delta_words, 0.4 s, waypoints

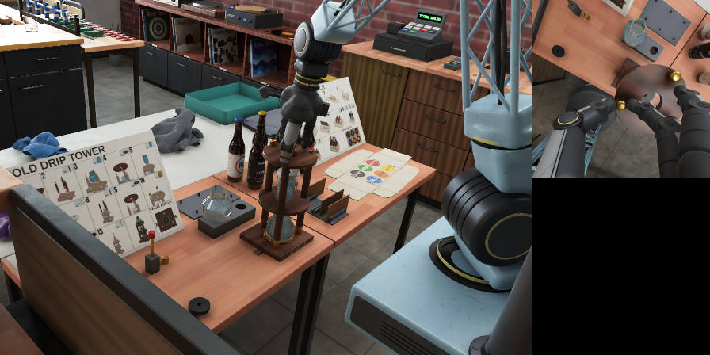R 101 468 1039, -11 99 5, 23 -2 97, 17, tips 0 -21 175, 30 95 176, 0 19 178, -30 95 176. Base. Camera 772, 5 46 89, 99 -10 0

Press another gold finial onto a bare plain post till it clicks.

R right 2 up 15 away 2 open 3t500499500i500502499m500501500r500502499 B500500500
